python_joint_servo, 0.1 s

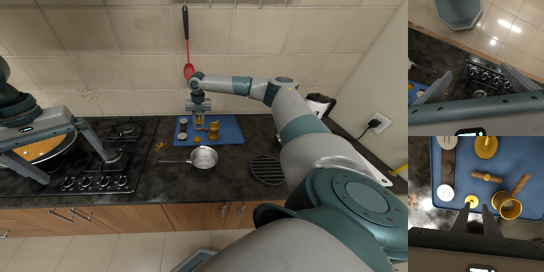R joints 87 50 -88 90 -93 89 70, 654 -358 105, 0 -1 -100, -50 -87 0, 31. L joints 106 35 -86 116 -72 96 -98, 505 132 281, 0 0 -100, 0 100 0, 128. Torso joints 734. Head -33 43. Camera 125 -46 604, 61 -40 -69, -55 -84 0
right.servo_j([1.515, 0.876, -1.544, 1.575, -1.617, 1.552, 1.222])
right.gripper.move(0.031)
left.servo_j([1.850, 0.611, -1.492, 2.020, -1.260, 1.683, -1.706])
left.gripper.move(0.128)
torso.move(0.734)
head.move(-0.580, 0.752)

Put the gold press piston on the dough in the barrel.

right.servo_j([1.443, 0.853, -1.560, 1.588, -1.661, 1.482, 1.262])
left.servo_j([1.851, 0.611, -1.492, 2.021, -1.260, 1.683, -1.704])
